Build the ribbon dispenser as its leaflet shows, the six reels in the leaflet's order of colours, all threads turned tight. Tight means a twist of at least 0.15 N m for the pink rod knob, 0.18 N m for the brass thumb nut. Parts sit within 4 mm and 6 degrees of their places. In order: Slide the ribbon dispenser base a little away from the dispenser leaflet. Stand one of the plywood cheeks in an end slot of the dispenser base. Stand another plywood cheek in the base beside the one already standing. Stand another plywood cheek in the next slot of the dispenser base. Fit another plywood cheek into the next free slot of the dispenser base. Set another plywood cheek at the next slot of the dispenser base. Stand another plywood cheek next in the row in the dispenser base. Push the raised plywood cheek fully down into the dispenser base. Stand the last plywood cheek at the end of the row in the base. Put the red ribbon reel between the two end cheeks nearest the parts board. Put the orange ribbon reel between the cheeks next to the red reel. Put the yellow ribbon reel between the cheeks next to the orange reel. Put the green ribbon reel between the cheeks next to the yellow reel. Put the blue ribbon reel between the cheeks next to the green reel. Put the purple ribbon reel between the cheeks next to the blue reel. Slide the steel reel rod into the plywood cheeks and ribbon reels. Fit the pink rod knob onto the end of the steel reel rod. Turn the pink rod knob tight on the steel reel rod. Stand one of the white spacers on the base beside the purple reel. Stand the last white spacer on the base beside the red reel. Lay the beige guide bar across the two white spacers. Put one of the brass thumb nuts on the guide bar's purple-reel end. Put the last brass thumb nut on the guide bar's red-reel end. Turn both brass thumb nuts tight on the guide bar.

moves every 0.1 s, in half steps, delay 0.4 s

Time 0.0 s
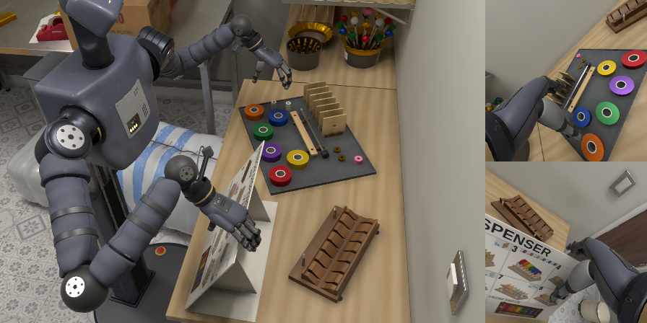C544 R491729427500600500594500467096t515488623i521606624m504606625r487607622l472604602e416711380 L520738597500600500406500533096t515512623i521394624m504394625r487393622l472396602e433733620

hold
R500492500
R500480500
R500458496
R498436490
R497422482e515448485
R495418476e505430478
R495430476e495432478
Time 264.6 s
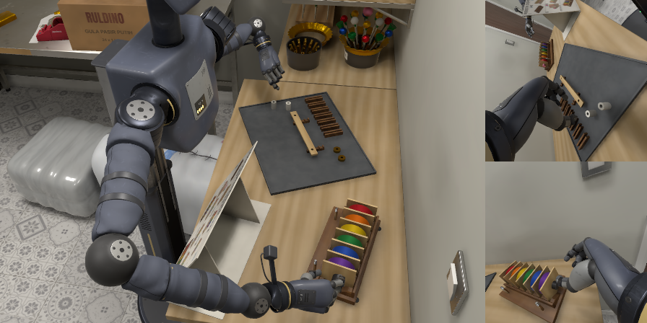C544 R546743405541557571591483462022t515521624i515573625m506544574r490540566l479539559e440677374 L526757624547588495507502600022t516479625i515428625m507457574r490460566l479460559e445726609

L502504500500508500500t499498500e497486514
L502508500500518500500t500496499i501502500e498472530
L499512504500532500500t500491498i501507499m500500498r500500498l500500499e508462544
L501516504500544500500t500497500i500502500m499500500r500499500l500501500e520454557
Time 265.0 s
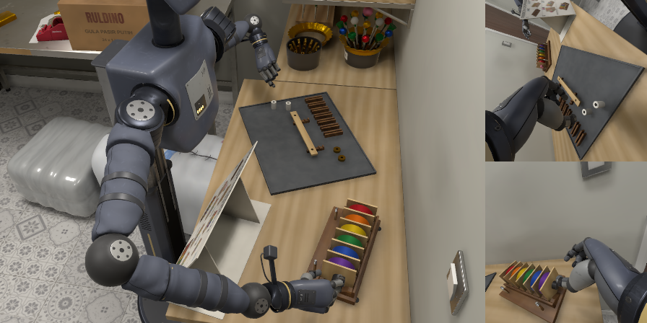C544 R546743405541557571591483462022t515521624i515573625m506544574r490540566l479539559e440677374 L523756626547588496508500600022t516479625i515428625m507457574r490460566l479460559e444725609

L503520505500552502500t500494499i500505499m500500499r500500499l500500499e534460555
L503520505500554502500t499504501i499497501m500500501r500500501l500500501e544470547
L503520505500554500500t500504501e544462549
L502524502500552500500e544460545
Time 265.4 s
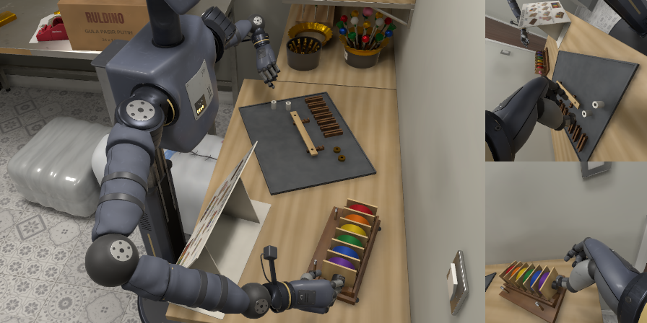C544 R546743405541557571591483462022t515521624i515573625m506544574r490540566l479539559e440677374 L523758626546588490521500598017t515475624i516430625m507457574r490460566l479460559e444720615

L502538502500544500500e545478529
L502552502500534500500t500501500e540498514
L502552502500518500500e528508503
L500540500500506500500
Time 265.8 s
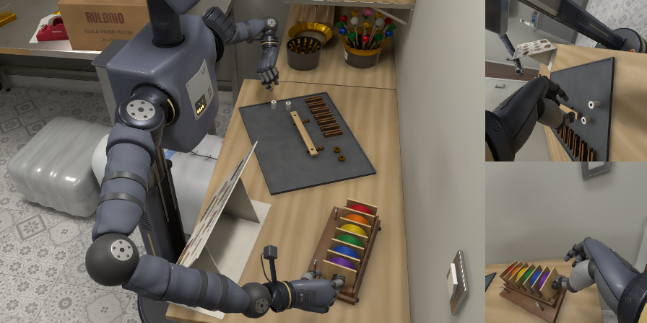C544 R547743405541558571591483462022t515521624i515573625m506544574r490540566l479539559e440677374 L524762627539588473557500582016t515475624i515430625m506457573r490460566l479461559e452712626

L498522500
hold
L500500500
hold
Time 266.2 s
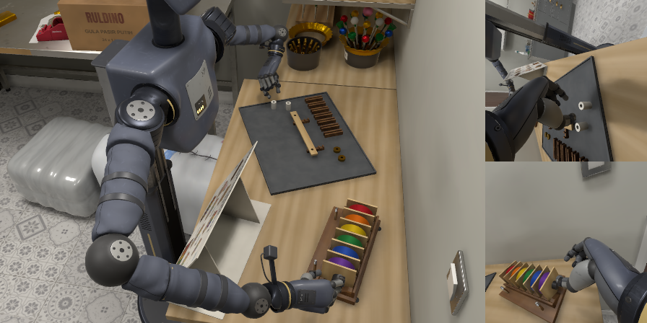C544 R546743405541558571591483462022t515521624i515573625m506544574r490540566l479539559e440677374 L524772627531588464576501566019t515477625i515429626m506457574r490460566l479461560e461710630

hold
hold
L500512502
L500524502502502500500t500495500i500505500
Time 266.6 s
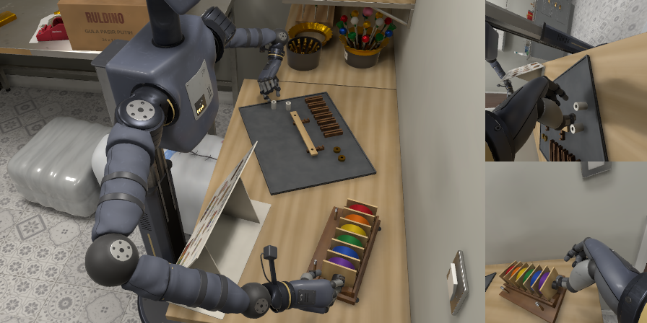C544 R546743405541557571591483462022t515521624i515573625m506544574r490540566l479539559e440677374 L524775627531588464576500565019t515477625i515429626m506457574r490460566l479461560e461711630

L500532500t500494500i500506500
L500530500i500506500
L500518500t500495500i500506500
L500506502t500496500i501506500
Lt500496500i501506500
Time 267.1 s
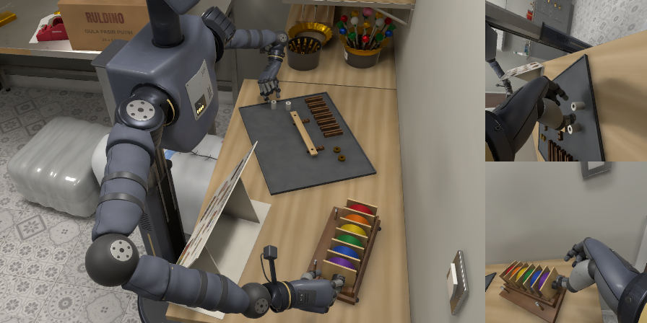C544 R546743405541557571591483462022t515521624i515573625m506544574r490540566l479539559e440677374 L524777627530588464576500565018t515476625i515430626m506457574r490460566l479461560e462712629

Lt500499500i500502500
Lt501494498i501507498r500500499l500500499
Lt501488496i501511496m500500497r500500497l500500497
Lt501484495i502515495l501500497
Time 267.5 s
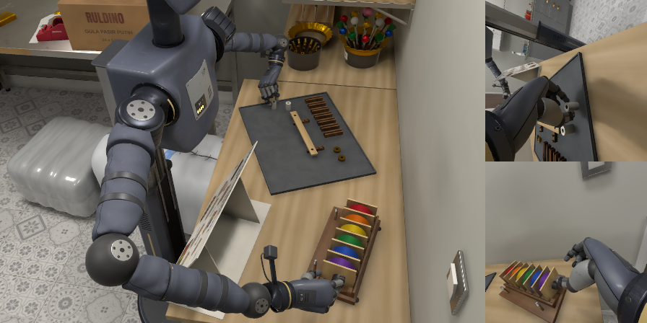C544 R546743405541558571591483462022t515521624i515573625m506544574r490540566l479539559e440677374 L524781627530589465576500565008t515470625i515437626m506457574r490460566l479461560e463713629

L500496498m500500497r500500497
L500482498m500500497r500500497l501499498
L499466496t502485495m500500497l501500498
L503450476m500500497r500500497l500500498
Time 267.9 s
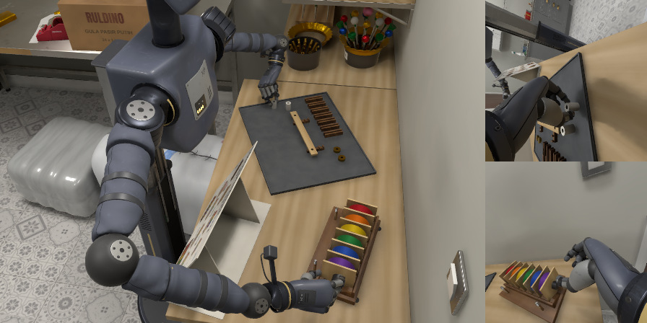C544 R546743405541557571591483462022t515521624i515573625m506544574r490540566l479539559e440677374 L524781627530589465576500565006t515469624i516440626m506457573r490460565l478461559e463713629

L506442448m500500497r500500497l500500498
L509454408
L512474374498502500500t503486496m500500497r500499497l500499498
L515486356
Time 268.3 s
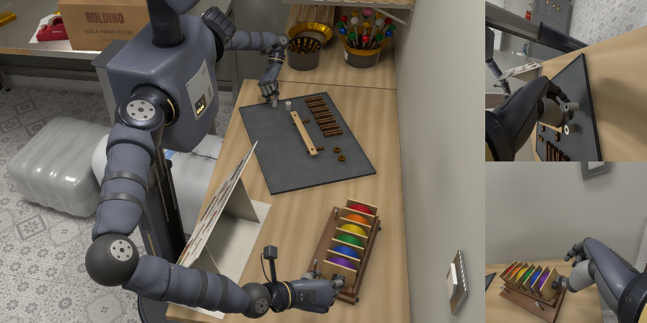C544 R546743405541558571591483462022t515521624i515573625m506544574r490540566l479539559e440677374 L524778627530589465576500565005t514468624i516440626m507456569r490460561l479460555e462712629

L518488353498502500500m500500497l500499498e506528481
L518488353
L516488354498502500500m500499498r499499499l500499499
L516488354498502500500
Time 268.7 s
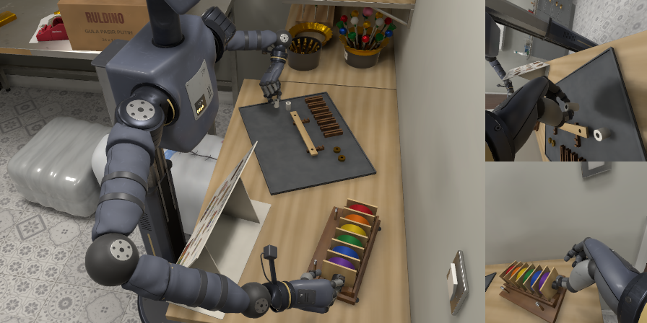C544 R546743405541558571591483462022t515521624i515573625m506544574r490540566l479539559e440677374 L526769609530589465577500564005t514468624i515440626m507456566r490460558l479460553e457713627

L516488354
L516488354498502500500r500498499
L516488354e571554450
L518488353498502500500e576560433
